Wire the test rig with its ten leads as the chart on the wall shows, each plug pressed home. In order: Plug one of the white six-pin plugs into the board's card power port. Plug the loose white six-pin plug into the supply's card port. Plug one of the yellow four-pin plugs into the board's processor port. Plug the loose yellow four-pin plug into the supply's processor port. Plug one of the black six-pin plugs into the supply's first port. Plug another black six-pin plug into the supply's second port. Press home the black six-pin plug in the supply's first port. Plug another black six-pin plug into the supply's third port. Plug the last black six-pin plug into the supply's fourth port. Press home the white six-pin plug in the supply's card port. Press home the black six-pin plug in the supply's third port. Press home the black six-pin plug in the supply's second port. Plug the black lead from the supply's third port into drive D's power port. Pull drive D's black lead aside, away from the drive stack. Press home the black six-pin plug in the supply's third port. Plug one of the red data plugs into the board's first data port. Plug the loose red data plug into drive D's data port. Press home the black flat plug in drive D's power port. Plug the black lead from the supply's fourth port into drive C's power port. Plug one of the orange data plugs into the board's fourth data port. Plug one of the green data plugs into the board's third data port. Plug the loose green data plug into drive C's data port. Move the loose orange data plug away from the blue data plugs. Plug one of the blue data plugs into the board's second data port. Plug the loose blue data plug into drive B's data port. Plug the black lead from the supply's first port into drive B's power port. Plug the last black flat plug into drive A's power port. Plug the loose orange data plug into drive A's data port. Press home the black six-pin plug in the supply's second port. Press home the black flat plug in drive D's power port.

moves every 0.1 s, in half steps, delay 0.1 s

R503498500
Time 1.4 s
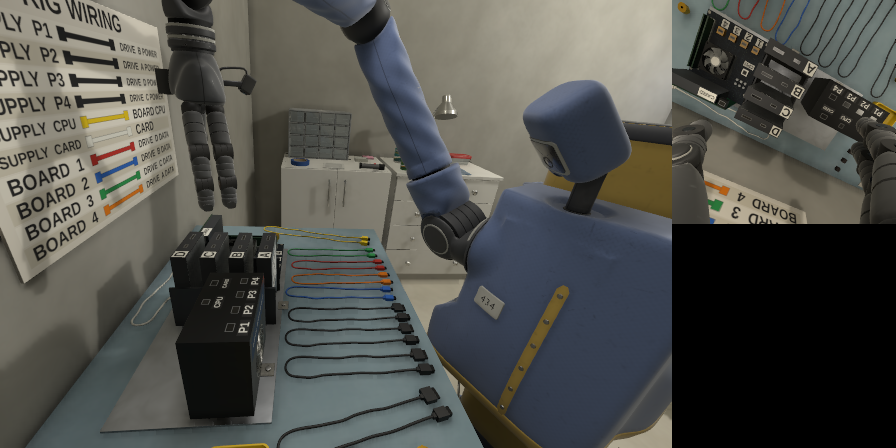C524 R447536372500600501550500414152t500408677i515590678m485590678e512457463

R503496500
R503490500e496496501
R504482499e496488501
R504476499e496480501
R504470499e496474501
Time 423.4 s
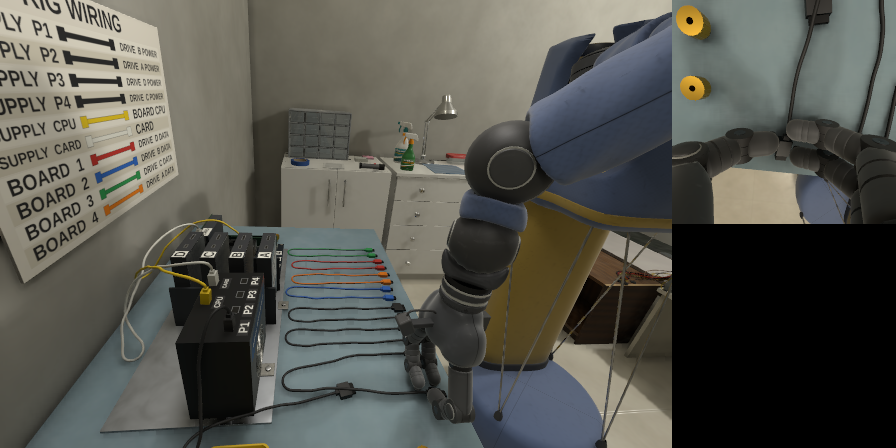C524 R540604335495600500485500599013t500480659i515514659m485519660e625446312

Ri500506501
hold
hold
hold
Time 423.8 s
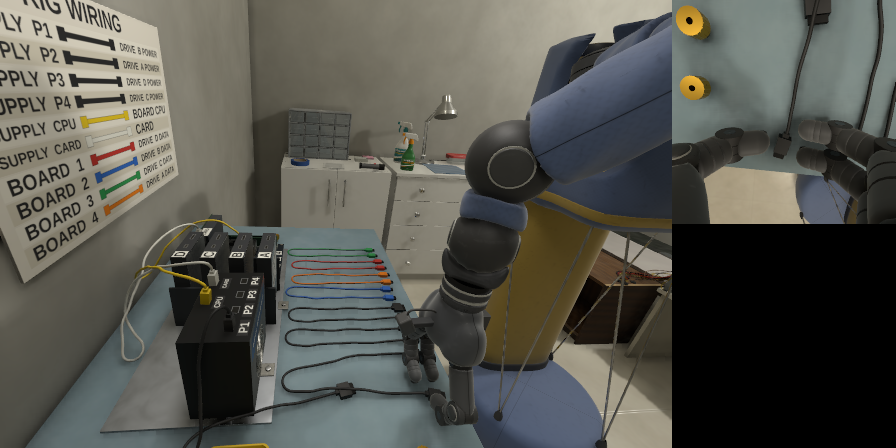C524 R540603335495600500485500599027t500474658i515523660m485524660e625446312

hold
hold
R501498501
R500502503
R499506501
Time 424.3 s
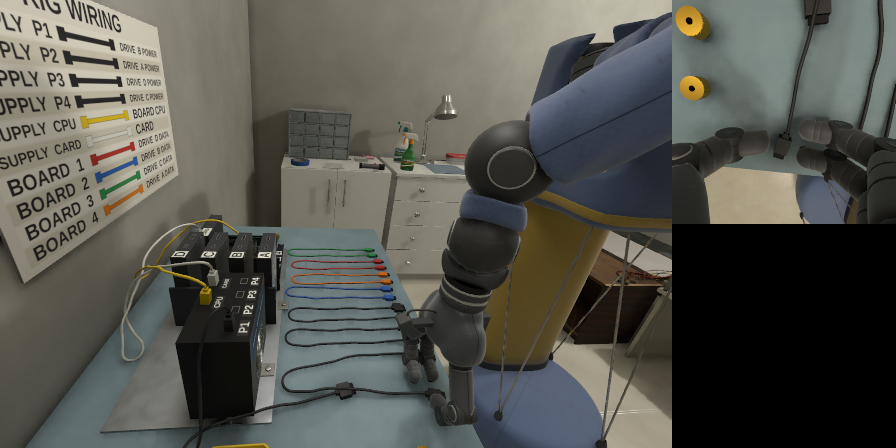C524 R540604335495600500485500599027t500474658i515523660m485524660e625446312

R499508501
R499506501
hold
hold
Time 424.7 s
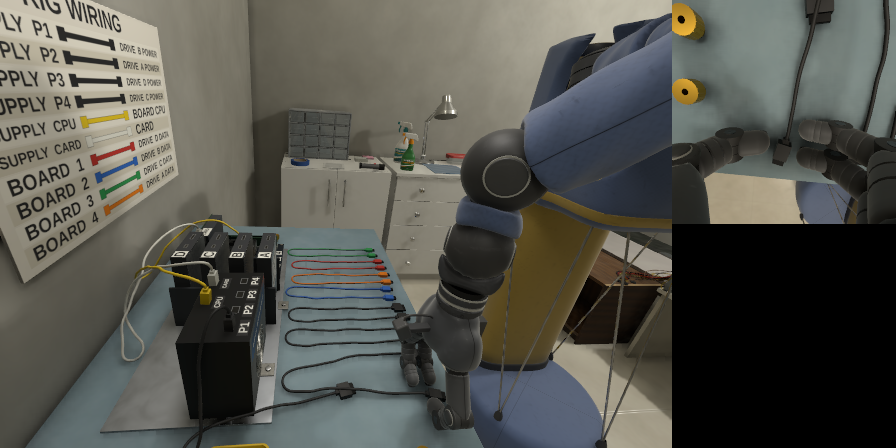C524 R540606335495600500485500599027t500474658i515523660m485524660e624448311

hold
R503496503499510501500
R503494503499522501500
R503494503500526500500
R503494503500524500500
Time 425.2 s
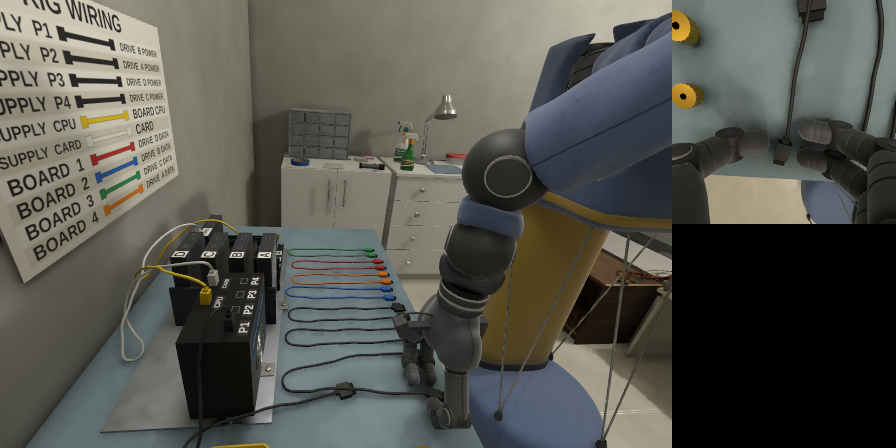C524 R540605335494600499493500600027t500474658i515523660m485524660e624447311

R506496506500516500500
R507498507
R506500506
R503500503
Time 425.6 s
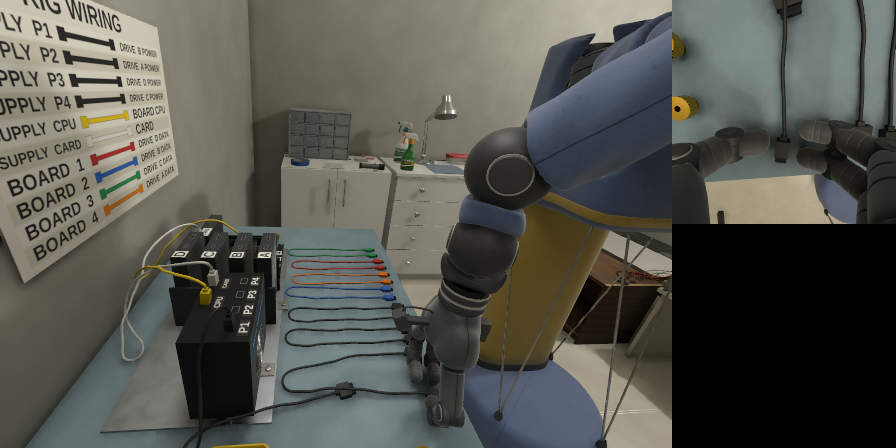C524 R540605336494600500505500600027t500474658i515523660m485524660e624446312

hold
R500498503
hold
hold
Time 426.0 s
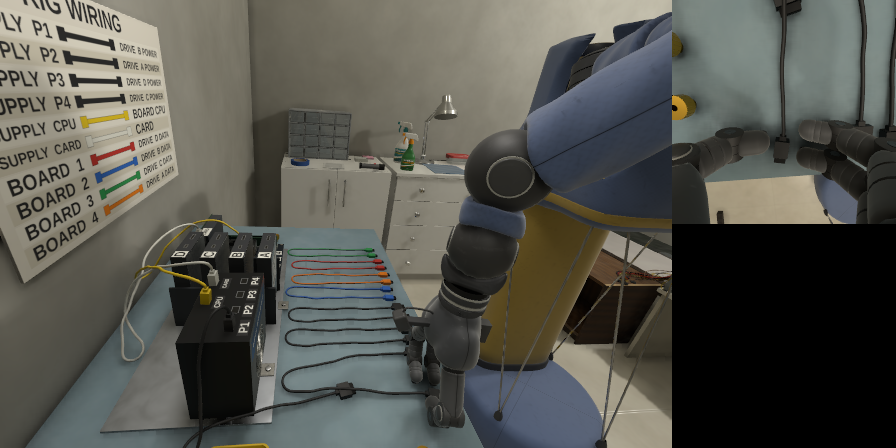C524 R540606336494600500505500600027t500474658i515523660m485524660e624446312

Rt500506500i500496500m500496500
Rt500507500i500495500m500495500
Ri500495500m500495500
Rt500503500i500495500m500495500
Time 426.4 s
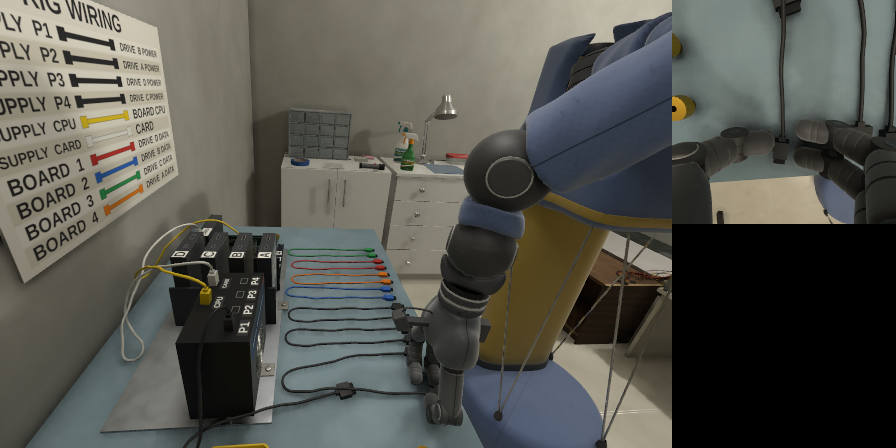C524 R540606336494600500505500600018t500480659i515520660m485520660e624446312

Rt500502500i500495500m500495500
Rt500503500i500495500m500495500
Rt500503500i500495500m500495500
Rt500499500i500495500m500500499
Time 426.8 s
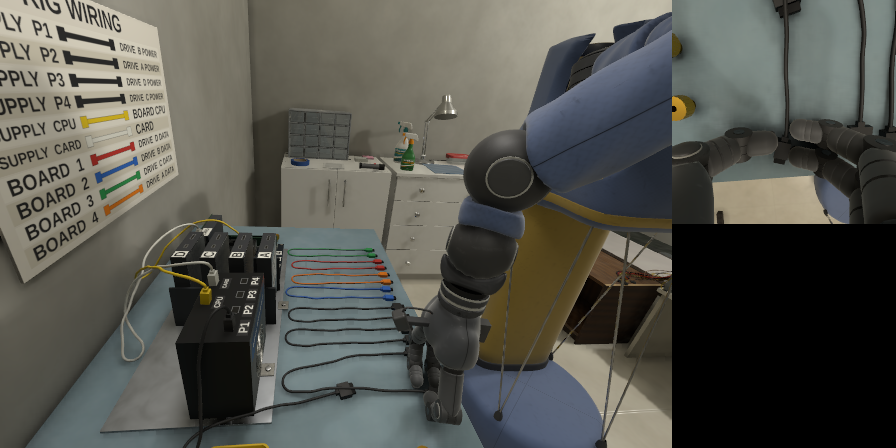C524 R540606336494600500505500600009t500483659i515514660m485515661e624446312

Ri500495500
Ri500495500
Ri500495500
Ri500495500
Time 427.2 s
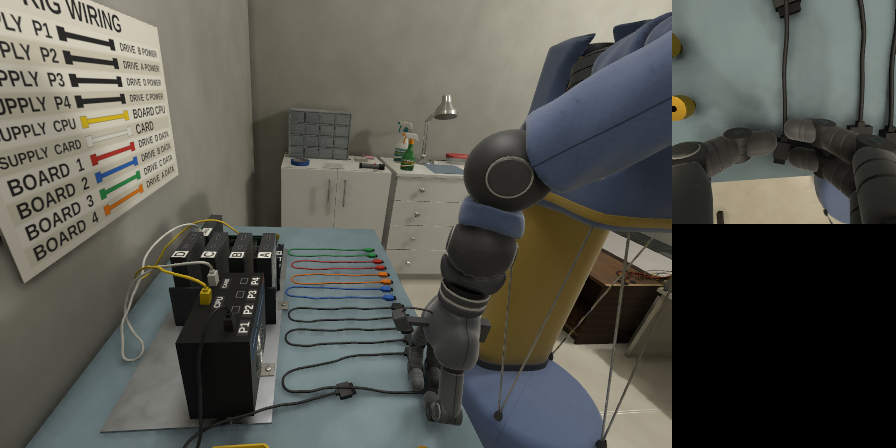C524 R540606336494600500505500600008t500481659i515509660m485515660e624446312

Rt500501500i500498500
Rt500507497i500496497m500496499
Rt500512494i500493495m500492497
Rt500515492i500490493m500489495
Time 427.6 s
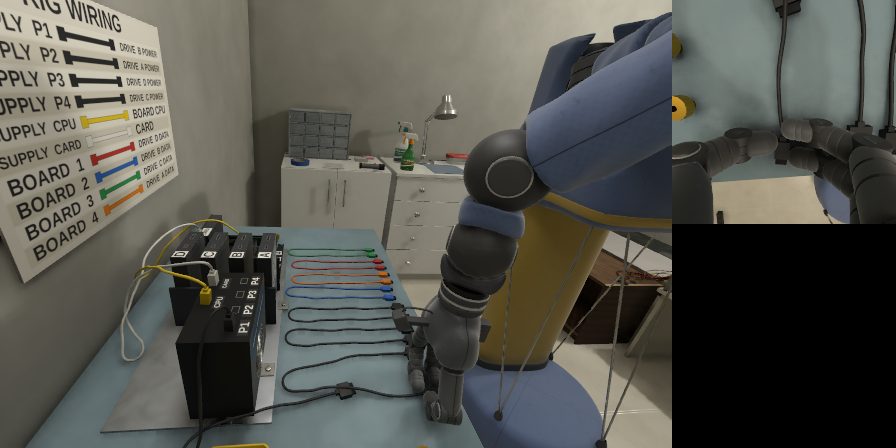C524 R540606336494600500505500600005t500483658i515506660m485515660e624446312

Ri500490494
Ri500490494m500489495
Rm500488495
Rt500513492
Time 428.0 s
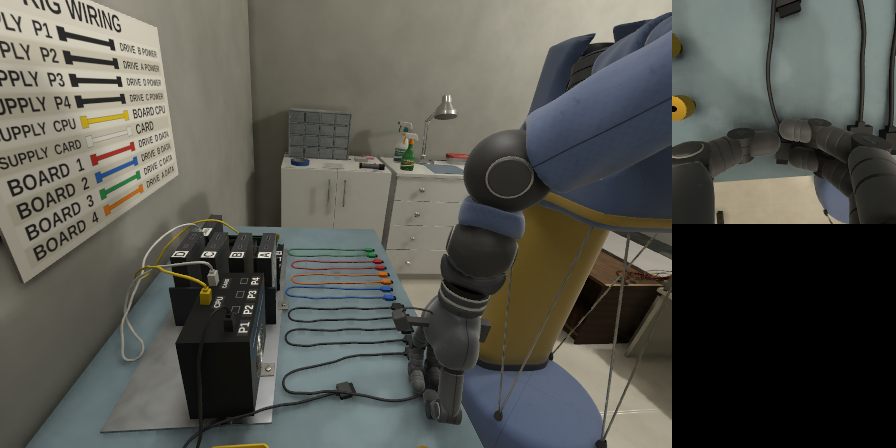C524 R540606336494600500505500600003t500485658i515505659m485515660e624446312

Ri500490494
R501496501
R501492501
R501484501
R500476503
